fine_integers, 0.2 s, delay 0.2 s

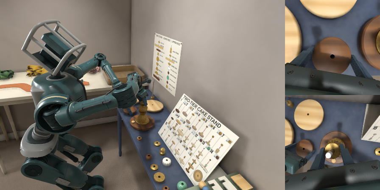R 504 29 169, 37 21 -91, 46 -89 -1, 39. L 451 191 28, 40 -4 -91, -11 -99 0, 99. Base. Camera 230 -950 735, 24 86 -45, 97 -24 4
50366,2918,16904,-28740,-7018,-6303,3880,45066,19104,2772,30511,-1681,6472,9877,0,0,0

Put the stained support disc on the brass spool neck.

50373,2918,16804,-28740,-7018,-6303,5380,45051,19113,2659,30515,-1685,6451,8700,-7,2,1
